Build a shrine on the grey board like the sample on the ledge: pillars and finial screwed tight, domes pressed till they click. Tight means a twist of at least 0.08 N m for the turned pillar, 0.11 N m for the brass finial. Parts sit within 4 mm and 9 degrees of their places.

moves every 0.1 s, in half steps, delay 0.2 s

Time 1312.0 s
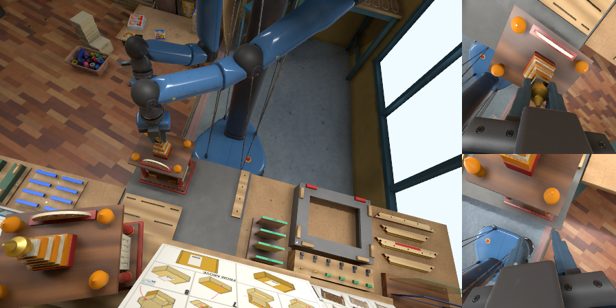C562 R450696396512591459405500470040e500675466 L464683357500600500400500498027e533625398

L501500502498608501500
L501500502500606500500
L501500502500606500500
L503500501500606500500
L503500501499606498500
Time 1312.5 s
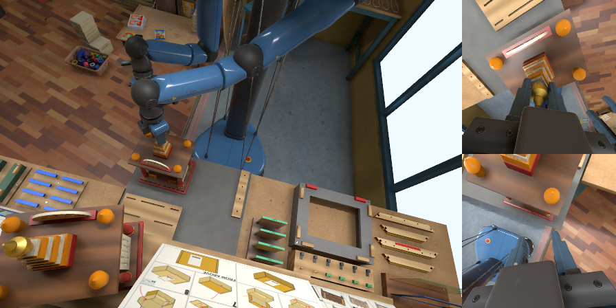C562 R450696396512591459405500470040e500675466 L464683357499600500446500584027e533625398

L503500501499606498500
L503500501500606500500
L503500501500608500500
L503500501498608501500
L502500499498606501500
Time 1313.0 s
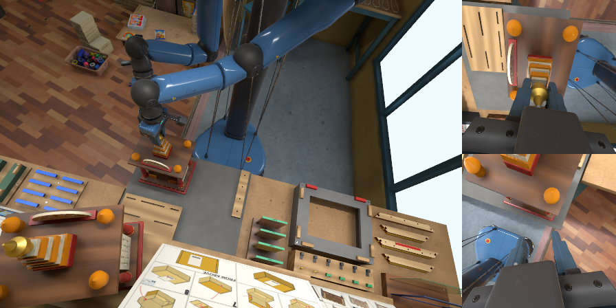C562 R450696396512591459405500470040e500675466 L464683357500600500543500590027e533625398

L500500500498606501500
L500500500498606501500
L500500500498606501500
L500500500498606501500
L500500500500594500500
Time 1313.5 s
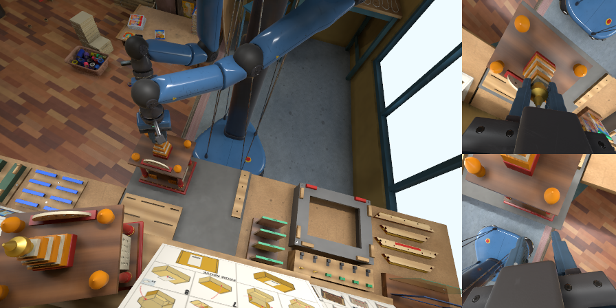C562 R450696396512591459405500470040e500675466 L464683358500600500599500511027e533625398

L500500500500576500500
L500500500500556500500
L500500500500538500500
L500500500500520500500
hold
